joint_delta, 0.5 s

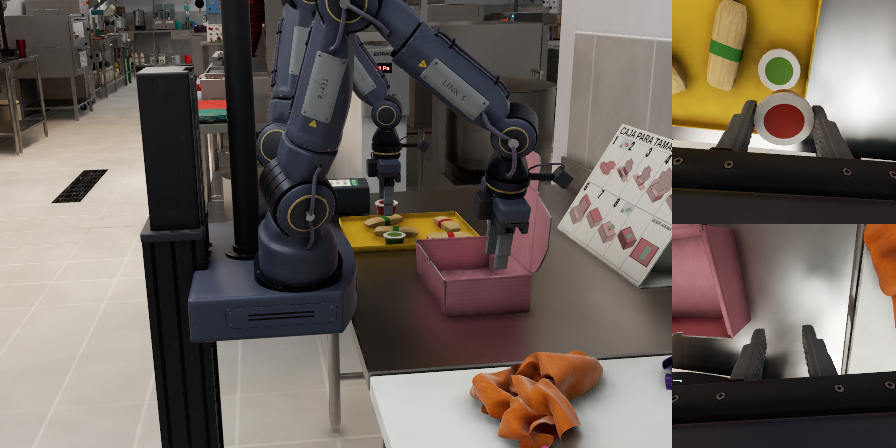R joints -13 15 -32 112 4 54 -20, 383 -273 962, 0 26 -97, 1 -97 -26, 35. L joints -25 11 -35 135 -28 35 13, 293 269 904, -1 4 -100, 0 -100 -4, 53. Torso joints 512. Base. Camera -1 -1405 1366, 10 95 -28, 99 -11 -2

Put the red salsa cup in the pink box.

R500500500500500500499500 L373673602360592553665498 B500500500
